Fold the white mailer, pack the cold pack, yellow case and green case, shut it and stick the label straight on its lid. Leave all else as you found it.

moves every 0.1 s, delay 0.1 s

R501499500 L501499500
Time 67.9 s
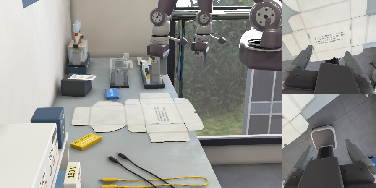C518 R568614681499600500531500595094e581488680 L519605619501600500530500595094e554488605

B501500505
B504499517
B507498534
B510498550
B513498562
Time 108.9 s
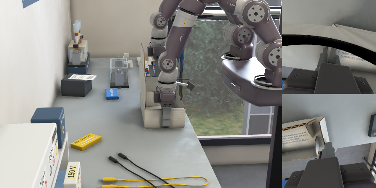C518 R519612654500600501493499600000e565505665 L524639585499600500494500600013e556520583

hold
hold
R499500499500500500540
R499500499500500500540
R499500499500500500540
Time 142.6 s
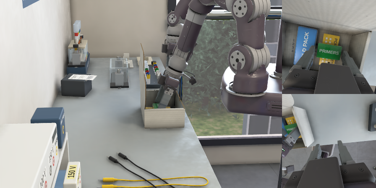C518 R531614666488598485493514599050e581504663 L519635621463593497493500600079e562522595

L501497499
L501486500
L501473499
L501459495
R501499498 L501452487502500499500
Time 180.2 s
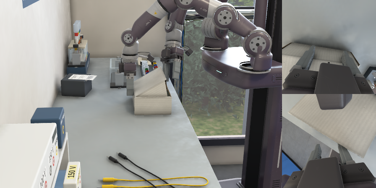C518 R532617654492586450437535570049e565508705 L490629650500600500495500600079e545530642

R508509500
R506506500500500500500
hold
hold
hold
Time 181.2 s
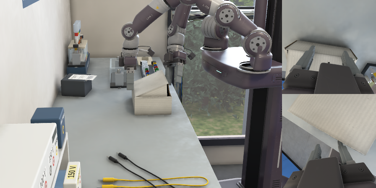C518 R535621655492586450437535570050e566511705 L491621647498600500494500600079e549524640

L542487485499500509500
L536494491
R502499500 L524501497
R504498501 L511505500
R508496505501501500500 L505506500500500500500
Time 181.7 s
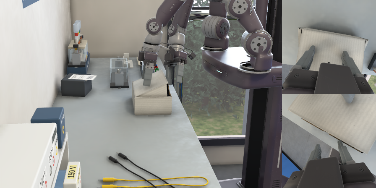C518 R536621654491586450437535570050e566511705 L507616641486599499494500600079e563510637

R511492516505507498500 L504509500
R512489527510512495500 L504511500
R508488531512514494500 L504510500
R503489530511513494500 L502508500
R501489529510512494500 L502506500
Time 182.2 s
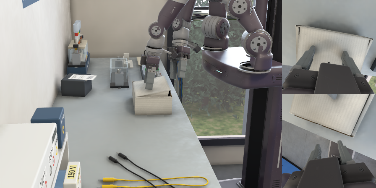C518 R540617664490591461450529581050e570503707 L509621642486599499494500600079e562511637

R498487527510512495500 L501506500
R487477518505513497500 L501506500
R472467510499516501500 L501506500
R455473507494522503500e508499515 L501504500e497502500
R442486505491528504500 L501503500e497501500
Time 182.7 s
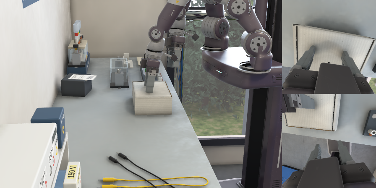C518 R534606675488595472472524593050e573494713 L509624642486599499494500600079e560513637

R434495505489531505500
R431497505489532506500e476513498 L501500500e497501500
R432498506489532506500 L501490499
R433497506489532506500 L502479495
R437496507489534507500 L508469482502500500500
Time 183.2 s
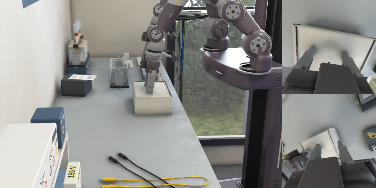C518 R501603677465588467519541589050e564500713 L509623641486599499494500600079e561512637

R442496507488536507500 L514469468503500500500
R449495508488536507500 L519480455503500500500
R454496508488535507500 L521493447504500500500
R458496509488536507500 L523501444504500500500
R461496510487536507500 L523503444504500500500
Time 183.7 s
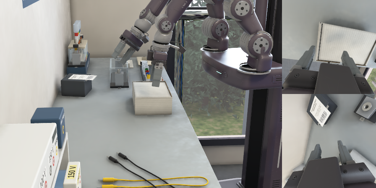C518 R473602681440577479559561553050e555510710 L516612624486599505494495600079e571504627

R464496510487536507500 L523503445503500500500
R466497510488534507500 L522503447503500500500
R471497508490529506500 L520503454503500500500
R478498507493523505500 L515503465
R488498504496513503500 L509501481
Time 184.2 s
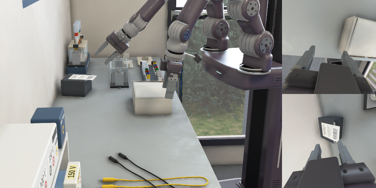C518 R454601686427569504569573498050e548520705 L527614598485598513495487599079e575504612

hold
L502499500500501500500
hold
L501499500500500500500
L500499500
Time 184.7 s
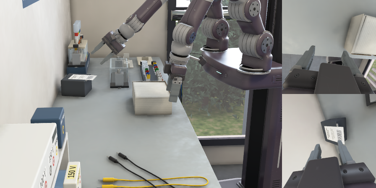C518 R451601686427567510566574488050e546522704 L529614593485598513496486599079e576505609

hold
R501507499500500499494
R501521497500500498500
R497534496500500497500
R490541497501500496500
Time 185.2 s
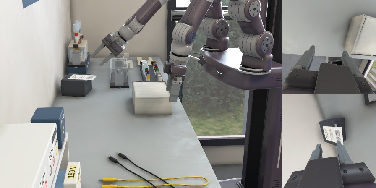C518 R451605686428568510567573488044e544525703 L529614593485598513495486599079e576505609

R484539499
R481531502
R484516503
R491498503
R497489501
